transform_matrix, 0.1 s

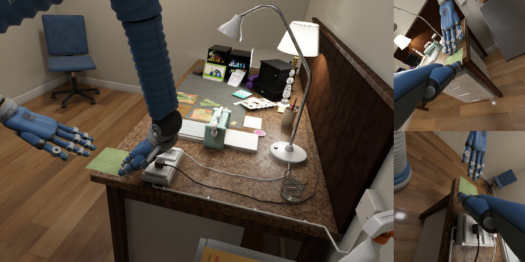R 566 -546 775, 19 -30 -94, 43 88 -19, 46, tips 92 165 118, 47 229 154, 8 245 163, -31 231 155. L 574 -81 753, 18 6 -98, -39 92 -2, 45, tips 92 -165 118, 47 -228 156, 8 -244 163, -30 -231 155. Camera -139 -806 1428, 85 17 -51, 24 -97 8
right matrix: -0.884 0.429 0.187 0.566 0.365 0.882 -0.296 -0.546 -0.292 -0.194 -0.937 0.775; gripper: 0.046; thumb: 0.092 0.165 0.118; index: 0.047 0.229 0.154; middle: 0.008 0.245 0.163; ring: -0.031 0.231 0.155
left matrix: -0.904 -0.386 0.184 0.574 -0.382 0.922 0.059 -0.081 -0.193 -0.018 -0.981 0.753; gripper: 0.045; thumb: 0.092 -0.165 0.118; index: 0.047 -0.228 0.156; middle: 0.008 -0.244 0.163; ring: -0.030 -0.231 0.155

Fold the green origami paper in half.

right matrix: -0.888 0.424 0.176 0.565 0.355 0.877 -0.323 -0.547 -0.292 -0.225 -0.930 0.774; gripper: 0.044; thumb: 0.092 0.165 0.119; index: 0.049 0.226 0.157; middle: 0.008 0.243 0.163; ring: -0.031 0.232 0.155
left matrix: -0.904 -0.386 0.184 0.574 -0.382 0.922 0.059 -0.080 -0.193 -0.017 -0.981 0.752; thumb: 0.092 -0.165 0.119; index: 0.047 -0.231 0.153; middle: 0.008 -0.245 0.162
